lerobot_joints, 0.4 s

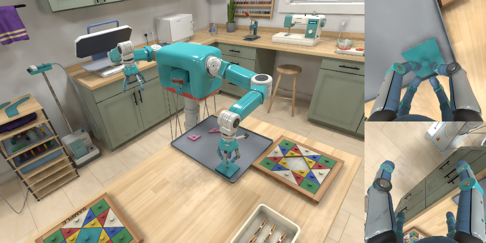R joints 95 28 -52 89 97 -112 -8, 418 -40 276, 0 0 -100, 0 100 0, 126, tips 0 -73 123, 72 0 123, 0 72 123, -72 0 123. L joints 34 87 -37 82 -90 85 110, 413 598 71, 0 1 -100, -29 96 1, 26, tips 0 20 123, 19 0 123, 0 -19 123, -20 0 123. Torso joints 492. Base. Camera 1013 979 766, -56 -61 -56, -69 72 -10
{"right_j1.pos": 94.9, "right_j2.pos": 28.3, "right_j3.pos": -52.1, "right_j4.pos": 88.5, "right_j5.pos": 97.2, "right_j6.pos": -111.7, "right_j7.pos": -7.9, "right_grip.pos": 100, "right_thumb_x.pos": 0.0, "right_thumb_y.pos": -72.6, "right_thumb_z.pos": 123.2, "right_index_x.pos": 72.4, "right_index_y.pos": 0.0, "right_index_z.pos": 123.3, "right_middle_x.pos": 0.0, "right_middle_y.pos": 72.4, "right_middle_z.pos": 123.3, "right_ring_x.pos": -72.4, "right_ring_y.pos": 0.0, "right_ring_z.pos": 123.3, "left_j1.pos": 34.3, "left_j2.pos": 86.7, "left_j3.pos": -37.0, "left_j4.pos": 81.6, "left_j5.pos": -89.8, "left_j6.pos": 84.9, "left_j7.pos": 109.9, "left_grip.pos": 21, "left_thumb_x.pos": 0.0, "left_thumb_y.pos": 20.0, "left_thumb_z.pos": 123.5, "left_index_x.pos": 19.4, "left_index_y.pos": 0.0, "left_index_z.pos": 123.1, "left_middle_x.pos": 0.0, "left_middle_y.pos": -19.5, "left_middle_z.pos": 123.2, "left_ring_x.pos": -19.7, "left_ring_y.pos": 0.0, "left_ring_z.pos": 123.1, "t1.pos": 491.9, "forward.pos": 0.0, "left.pos": 0.0, "turn_left.pos": 0.0}

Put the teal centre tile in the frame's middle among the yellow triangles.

{"right_j1.pos": 94.9, "right_j2.pos": 28.3, "right_j3.pos": -52.1, "right_j4.pos": 88.5, "right_j5.pos": 97.2, "right_j6.pos": -111.7, "right_j7.pos": -7.9, "right_grip.pos": 100, "right_thumb_x.pos": 0.0, "right_thumb_y.pos": -72.5, "right_thumb_z.pos": 123.2, "right_index_x.pos": 72.3, "right_index_y.pos": 0.0, "right_index_z.pos": 123.3, "right_middle_x.pos": 0.0, "right_middle_y.pos": 72.3, "right_middle_z.pos": 123.3, "right_ring_x.pos": -72.3, "right_ring_y.pos": 0.0, "right_ring_z.pos": 123.3, "left_j1.pos": 33.0, "left_j2.pos": 85.7, "left_j3.pos": -37.6, "left_j4.pos": 81.1, "left_j5.pos": -90.5, "left_j6.pos": 82.8, "left_j7.pos": 109.8, "left_grip.pos": 20, "left_thumb_x.pos": 0.0, "left_thumb_y.pos": 20.0, "left_thumb_z.pos": 123.5, "left_index_x.pos": 19.6, "left_index_y.pos": 0.0, "left_index_z.pos": 123.0, "left_middle_x.pos": 0.0, "left_middle_y.pos": -19.2, "left_middle_z.pos": 123.3, "left_ring_x.pos": -19.8, "left_ring_y.pos": 0.0, "left_ring_z.pos": 123.1, "t1.pos": 491.9, "forward.pos": 0.1, "left.pos": 0.0, "turn_left.pos": 0.0}
